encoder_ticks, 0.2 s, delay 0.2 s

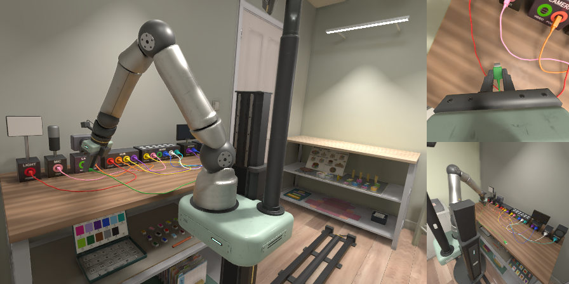R joints 20 27 -48 121 58 24 -52, 297 -444 84, 22 -36 -91, -85 -52 0, 19. Torso joints 466. Base. Camera 554 492 364, -70 -70 -17, -71 70 6
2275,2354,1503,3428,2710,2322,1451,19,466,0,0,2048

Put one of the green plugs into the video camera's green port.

2322,2501,1436,3275,2696,2398,1670,0,466,0,0,2048
